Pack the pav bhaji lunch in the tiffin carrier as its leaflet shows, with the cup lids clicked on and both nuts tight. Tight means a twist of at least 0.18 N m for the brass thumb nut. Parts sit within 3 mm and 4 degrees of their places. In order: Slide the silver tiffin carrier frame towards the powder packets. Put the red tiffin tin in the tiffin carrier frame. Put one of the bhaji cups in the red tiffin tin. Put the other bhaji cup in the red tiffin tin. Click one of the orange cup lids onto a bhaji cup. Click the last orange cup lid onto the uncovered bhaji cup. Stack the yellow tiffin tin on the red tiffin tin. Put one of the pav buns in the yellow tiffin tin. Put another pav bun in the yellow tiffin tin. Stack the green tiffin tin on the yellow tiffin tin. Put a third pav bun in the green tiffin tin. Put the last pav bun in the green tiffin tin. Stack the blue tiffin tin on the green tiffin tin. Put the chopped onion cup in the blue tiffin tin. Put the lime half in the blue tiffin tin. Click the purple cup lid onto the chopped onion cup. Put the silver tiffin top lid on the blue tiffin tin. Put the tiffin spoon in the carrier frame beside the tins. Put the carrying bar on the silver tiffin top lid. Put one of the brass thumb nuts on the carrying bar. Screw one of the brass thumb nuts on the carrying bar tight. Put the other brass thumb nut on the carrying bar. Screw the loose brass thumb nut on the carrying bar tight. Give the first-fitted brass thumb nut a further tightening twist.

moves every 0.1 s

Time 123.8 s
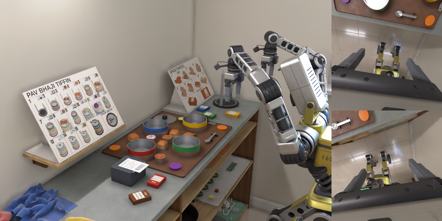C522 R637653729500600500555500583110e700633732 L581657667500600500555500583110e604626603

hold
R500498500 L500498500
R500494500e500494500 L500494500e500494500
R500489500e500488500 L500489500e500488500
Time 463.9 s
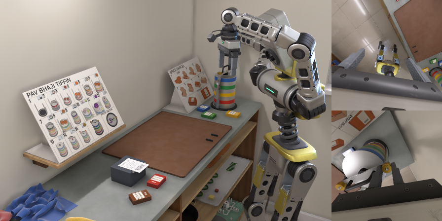C522 R610672845500600500583500556024e649626785 L563609616500600500474500597110e626579591

R500500500500552500500
R500500500500551500500
R500500500500551500500
R500500500500552500500
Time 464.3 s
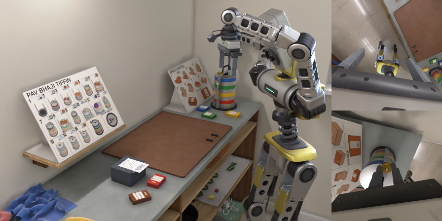C522 R610672845501600500598500480024e649624785 L563609616500600500474500597110e626579591

R500500500500552500500e498492498
R500500500500552500500
R500500500500552501500
R499500500500552501500
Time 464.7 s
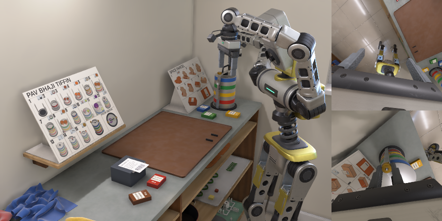C522 R610672845500600500554500416024e648622784 L563609616500600500474500597110e626579590

R499500500500551500500
R499500500500551500500
R499500500500552500500e496491498
R499500500500552500500
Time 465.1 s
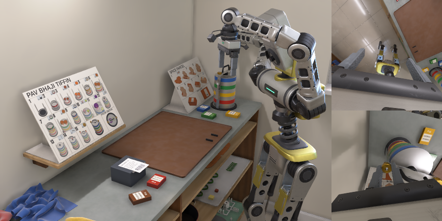C522 R610672845500600500478500402024e647619784 L563609616500600500474500597110e626579590

R499500501500543500500
R499500501500523500500
hold
hold
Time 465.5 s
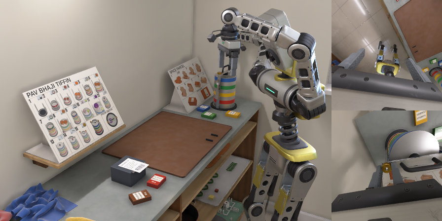C522 R610672845500600500442500419024e646617783 L563609616500600500474500597110e626579590

R500500500500500500500
hold
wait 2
R499500500500500500510
hold
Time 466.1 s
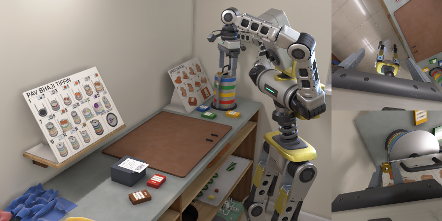C522 R610672845500600500441500419034e646617783 L563609616500600500474500597110e626579591

hold
R501500500500486500500
R501500501500464501500
R500500501500452501500
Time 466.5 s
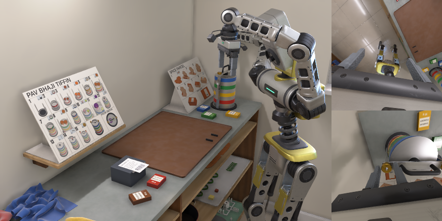C522 R610672845500600500464500407034e647618783 L563609616500600500474500597110e626579591

R500500500500449500500
R500501500500448499500
R500501500500448500500
R500500500500449500500
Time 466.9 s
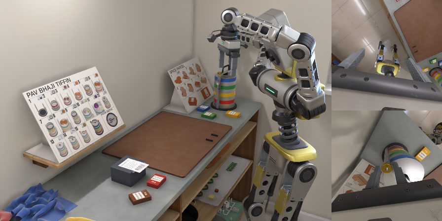C522 R610672846500600500541500409034e648622784 L563609616500600500474500597110e626579591

R500500500500449500500
R500500500500448500500e501503500
R500500500500448500500
R500500500500448500500
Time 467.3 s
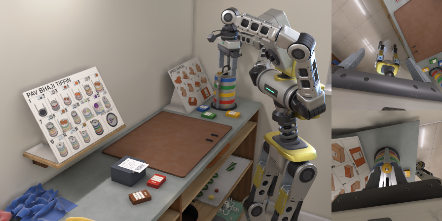C522 R610672846500600500594500465034e648624785 L563609616500600500474500597110e626579591

R500500500500448500500
R500500500500449500500
R500500500500449500500
R500500500500448500500
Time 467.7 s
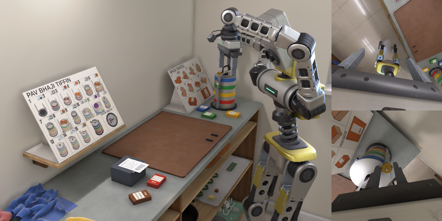C522 R610672846500600500594500533034e649627786 L563609616500600500474500597110e626579591

R500500500501448500500
R499500500501448500500
R500500500500449500500e500500500
R500500500500449500500
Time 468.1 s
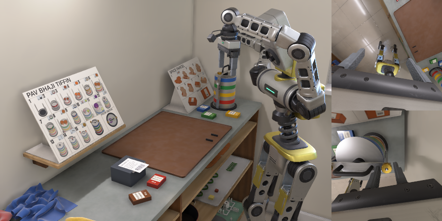C522 R610672845500600500533500594034e649628786 L563609616500600500474500597110e626579591

R500500500500448500500
R500500500500448500500
R500500500500448500500
R500500500501448500500
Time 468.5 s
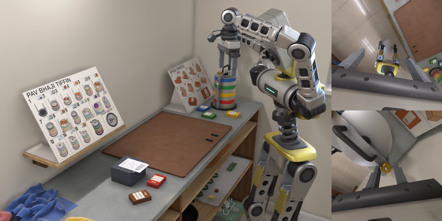C522 R610672846500600500456500590034e649630786 L563609616500600500474500597110e626579591

R500500500501449500500
R500500500500449500500
R500500500500448500500
R500500500500448500500
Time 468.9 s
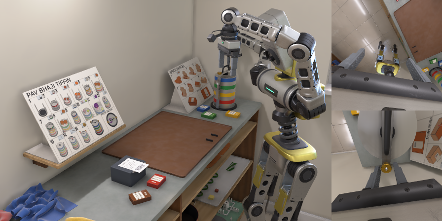C522 R610672845499600500409499541034e649631787 L563609616500600500474500597110e626579590

R500500500501449500500
R500500500501462500500
R500500500500483500500
R500500500
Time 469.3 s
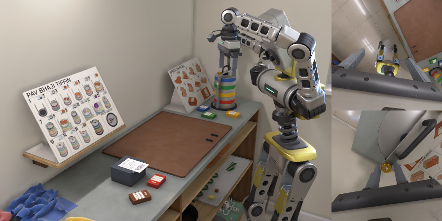C522 R610672845499600500402500478034e649632787 L563609616500600500474500597110e626579590

R500500500500500500466
hold
hold
hold
hold
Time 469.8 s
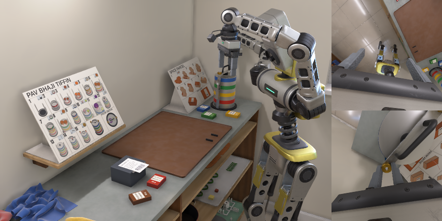C522 R610672845500600500403500477024e649632787 L563609616500600500474500597110e626579590

R500500500500514500500e500495499
R500500500500535500500
R500500500500548500500
R500500500500552500500
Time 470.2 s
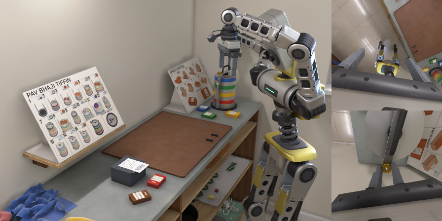C522 R610672846500600500402500522024e650631786 L563609616500600500474500597110e626579591

R500500500500552500500
R499500500499551500500
R499500500499552500500
R499500500500552500500
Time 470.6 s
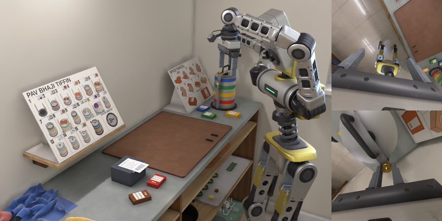C522 R610672845500600500456500590024e649630786 L563609616500600500474500597110e626579591

R499500500500552500500
R499500500500552500500e500493498
R499500500500551500500
R499500501500551500500
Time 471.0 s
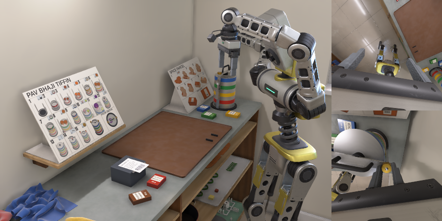C522 R610672845500600500533500594024e649628786 L563609616500600500474500597110e626579591

R499500501500552500500
R499500501500552500500
R499500501500552500500
R499500501500552500500
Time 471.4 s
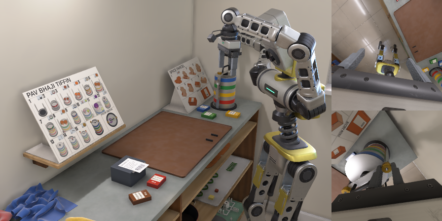C522 R610672845501600500586500551024e649627786 L563609616500600500474500597110e626579591

R500500501501552500500
R500500501501552500500e500493498
R500500501500552500500
R500500501500552500500
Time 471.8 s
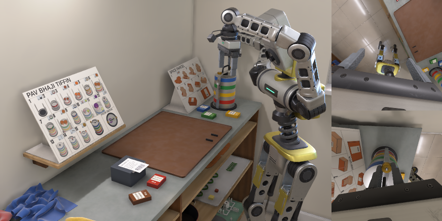C522 R610672845500600500594499465024e649624785 L563609616500600500474500597110e626579591

R500500501500552500500
R500500501500552500500
R500500501500552500500
R500500501500552500500e497491498
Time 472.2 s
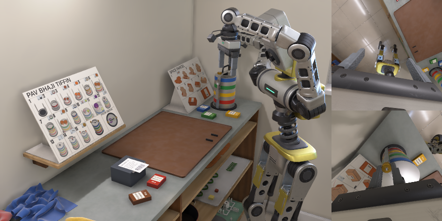C522 R610672845500600500540500409024e648623785 L563609616500600500474500597110e626579591

R500500501500552500500
R500500500500551500500
R500500500500551500500
R500500500500552500500
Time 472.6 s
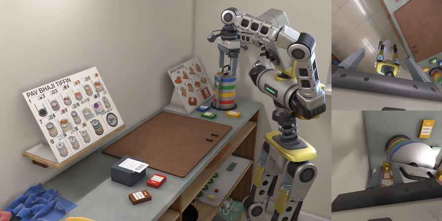C522 R610672845500600500473500404024e647619784 L563609616500600500474500597110e626579591

R500500500500539500500
R500500500500517500500
hold
hold
